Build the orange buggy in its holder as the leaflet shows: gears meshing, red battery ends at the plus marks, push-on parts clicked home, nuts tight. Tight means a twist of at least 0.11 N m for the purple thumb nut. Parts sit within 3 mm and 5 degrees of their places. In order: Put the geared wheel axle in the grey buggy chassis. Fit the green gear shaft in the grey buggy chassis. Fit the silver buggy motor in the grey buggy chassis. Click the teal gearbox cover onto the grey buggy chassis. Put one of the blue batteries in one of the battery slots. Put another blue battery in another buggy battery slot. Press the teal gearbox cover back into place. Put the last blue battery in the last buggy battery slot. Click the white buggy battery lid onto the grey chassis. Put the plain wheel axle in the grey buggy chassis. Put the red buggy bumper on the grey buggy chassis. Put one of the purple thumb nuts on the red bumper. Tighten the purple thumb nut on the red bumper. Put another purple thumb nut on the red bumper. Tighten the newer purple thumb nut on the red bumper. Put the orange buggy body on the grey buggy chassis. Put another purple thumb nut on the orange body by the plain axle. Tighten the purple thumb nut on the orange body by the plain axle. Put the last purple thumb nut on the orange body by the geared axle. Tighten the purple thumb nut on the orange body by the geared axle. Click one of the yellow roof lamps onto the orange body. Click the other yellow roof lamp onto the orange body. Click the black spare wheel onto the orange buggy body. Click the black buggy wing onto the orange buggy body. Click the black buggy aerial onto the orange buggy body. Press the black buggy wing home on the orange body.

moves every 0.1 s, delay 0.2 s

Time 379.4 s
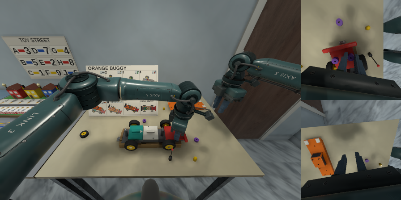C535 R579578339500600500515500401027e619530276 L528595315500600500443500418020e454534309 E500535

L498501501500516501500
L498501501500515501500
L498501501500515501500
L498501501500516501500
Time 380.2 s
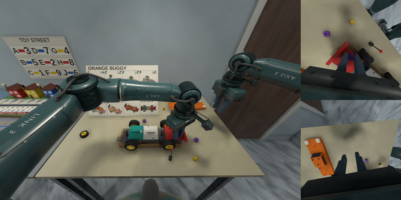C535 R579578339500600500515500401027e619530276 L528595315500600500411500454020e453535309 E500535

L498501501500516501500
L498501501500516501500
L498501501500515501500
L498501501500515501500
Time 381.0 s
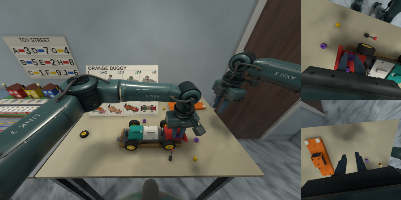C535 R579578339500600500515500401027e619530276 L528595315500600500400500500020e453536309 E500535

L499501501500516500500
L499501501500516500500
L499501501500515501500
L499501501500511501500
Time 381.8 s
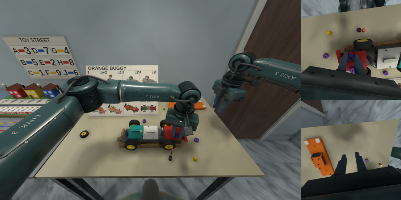C535 R579578339500600500515500401027e619530276 L528595315500600500407500537020e453537309 E500535

L499501501500505500500
L499501501500506501500
L499501501500506501500
L499501500500506500500
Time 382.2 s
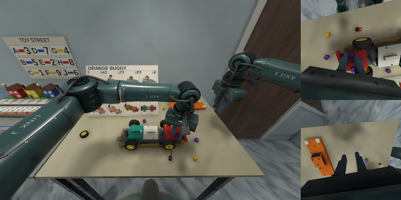C535 R579578339500600500515500401027e619530276 L528595316500600500410500544020e453537309 E500535

L499501500501505500500
L499501500500505501500
L499501500500506501500
L499501500500510500500
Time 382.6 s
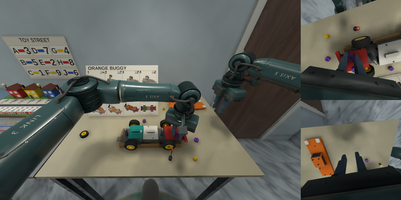C535 R579578339500600500515500401027e619530276 L528595316499600500414500551020e453537309 E500535

L499501500500514500500
L499501501500516500500
L499501501500516500500
L499501500500516500500
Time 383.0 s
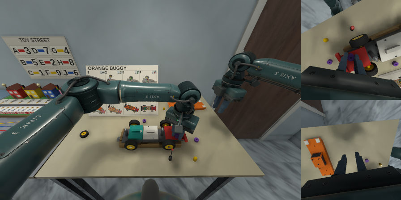C535 R579578339500600500515500401027e619530276 L528595316500600500426500568019e453537309 E500535

L499500500500516501500
L499500500500516501500
L500501501500515500500
L500501501500512500500
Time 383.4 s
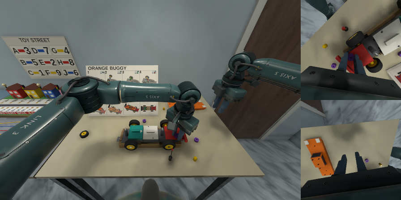C535 R579578339500600500515500401027e619530276 L528595315499600500444500583019e453537309 E500535

L500500500500495500500
hold
hold
hold
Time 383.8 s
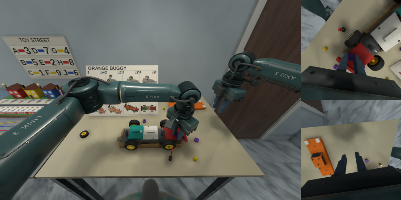C535 R579578339500600500515500401027e619530276 L528595316500600500443500582019e453537309 E500535

hold
L500500500500499500510
L500500500500499500508
hold
hold
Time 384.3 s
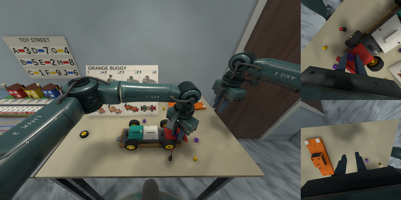C535 R579578339500600500515500401027e619530276 L528595316500600500442500581027e453537309 E500535

hold
hold
R498501504500492500540 L500490500
R496503509500481499540 L497480500500499500500
R493505516500469498540 L483473501500494500500
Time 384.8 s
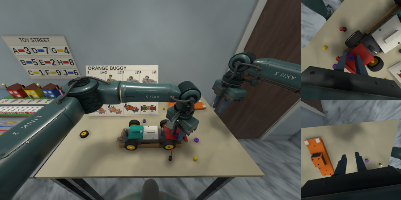C535 R579578340500600500519500402028e619530277 L528593315500600500442500581027e453537309 E500535

R491506521500460497500 L467471503500488500500
R490507523500455497500 L452476504500482500500
R490507523499453497500 L443483505500479500500
R490508523499453497500 L438490505500477500500
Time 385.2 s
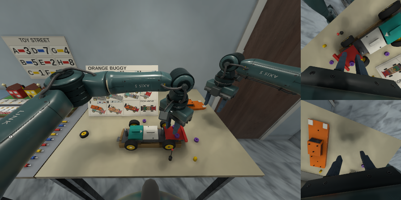C535 R576581348503600500568498426064e613531284 L515582317500600500429500571027e441531309 E500535

R489507523498453497500e479499519 L437493505499476500500
R490507522498453497500 L437494505499476501500
R490507523498453498500 L437493505499477501500
R491508523497453498500 L437493505500477500500e448498474
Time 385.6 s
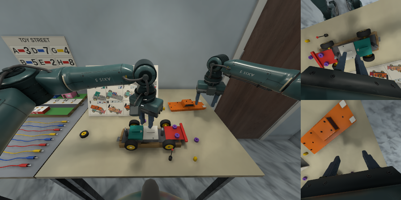C535 R571584359507600500600493496068e604531292 L485578319500600500408500539027e415530304 E500535

R490507523497453497500 L437494505500477500500e449497469
R490507523497454497500 L437494505500477501500
R490507523496454497500 L437494505499477501500
R490507523496453497500 L437494505499476500500
